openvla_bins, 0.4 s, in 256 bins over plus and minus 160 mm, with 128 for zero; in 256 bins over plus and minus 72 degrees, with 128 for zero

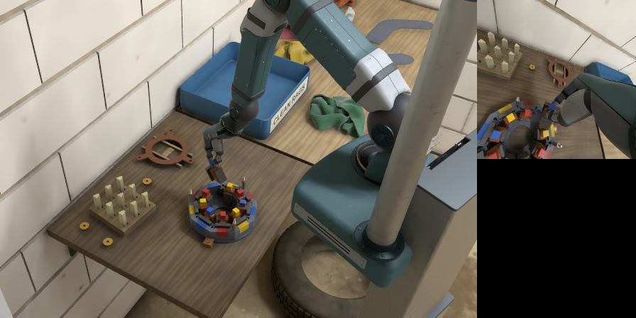R -70 7 1526, -5 87 49, -54 -43 72, 3, tips 15 33 124, 16 59 126, 6 45 63. Base. Camera 1214, 5 -73 -68

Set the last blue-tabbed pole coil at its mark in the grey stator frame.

129 134 133 123 136 145 0 128 128 128 128 128 128 128 128 128 128 128 128
